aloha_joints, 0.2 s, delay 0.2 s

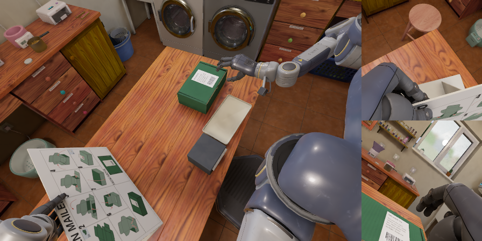R joints 76 61 -134 134 -39 -64 90, 425 -136 984, 64 9 -76, 76 11 65, 52, tips 15 13 125, 24 80 126, 6 81 125, -10 40 66, -21 39 59. L joints 90 97 -90 72 97 -63 87, 488 583 1067, 53 -46 -71, -8 -86 50, 0, tips 15 -37 125, 21 -51 126, 4 -53 125, -12 -55 121, -28 -52 110. Torso joints 595. Base. Camera 171 362 1550, 39 -31 -87, -75 -65 -10
[1.565, 1.700, -1.564, 1.263, 1.688, -1.095, 1.520, 0.00, 0.015, -0.037, 0.125, 0.021, -0.051, 0.126, 0.004, -0.053, 0.125, -0.012, -0.055, 0.121, -0.028, -0.052, 0.110, 1.324, 1.057, -2.335, 2.342, -0.685, -1.121, 1.565, 0.55, 0.015, 0.013, 0.125, 0.024, 0.080, 0.126, 0.006, 0.081, 0.125, -0.010, 0.040, 0.066, -0.021, 0.039, 0.059, 0.595, 0.000, 0.000, 0.000]

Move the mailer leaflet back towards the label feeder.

[1.594, 1.741, -1.572, 1.387, 1.620, -1.062, 1.624, 0.00, 0.020, -0.073, 0.106, 0.019, -0.031, 0.117, 0.005, -0.046, 0.121, -0.012, -0.051, 0.119, -0.026, -0.047, 0.108, 1.326, 1.058, -2.336, 2.343, -0.687, -1.120, 1.566, 0.55, 0.015, 0.014, 0.124, 0.024, 0.080, 0.126, 0.006, 0.081, 0.126, -0.010, 0.040, 0.066, -0.021, 0.039, 0.060, 0.595, 0.000, 0.000, 0.000]
